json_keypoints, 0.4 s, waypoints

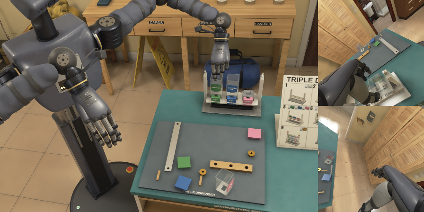R 484 -58 446, 0 0 -100, 100 0 0, 96, tips 15 -12 123, 21 106 124, 4 106 125, -13 107 122, -28 104 102. L 336 553 198, 0 2 -100, -60 80 2, 38, tips 15 -10 124, 14 -83 125, 6 -44 74, -10 -40 66, -21 -39 60. Base. Camera 1115 -274 1123, -60 39 -70, 63 77 -12
{"right": {"points": [483.8, -58.4, 566.4, 425.6, -58.4, 446.5, 541.6, -58.4, 446.3], "thumb": [14.9, -12.0, 123.1], "index": [21.1, 105.6, 124.2], "middle": [3.9, 106.3, 125.3], "ring": [-12.5, 106.7, 121.6], "little": [-28.2, 104.4, 102.2]}, "left": {"points": [336.6, 551.5, 317.6, 318.6, 576.7, 198.1, 353.3, 530.2, 197.2], "thumb": [14.6, -10.1, 124.3], "index": [14.5, -82.7, 125.3], "middle": [6.3, -43.6, 73.8], "ring": [-10.0, -40.1, 65.9], "little": [-21.2, -38.7, 59.9]}, "base": [0.0, 0.0, 0.000]}

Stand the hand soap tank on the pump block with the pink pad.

{"right": {"points": [483.9, -58.3, 565.3, 425.8, -58.2, 445.4, 541.8, -58.2, 445.3]}, "left": {"points": [338.2, 549.8, 318.1, 320.0, 574.9, 198.6, 355.1, 528.4, 197.6], "thumb": [14.5, -9.2, 124.3], "index": [14.5, -84.3, 125.3], "middle": [6.3, -43.6, 73.9], "ring": [-10.0, -40.0, 65.9], "little": [-20.9, -38.7, 59.9]}}
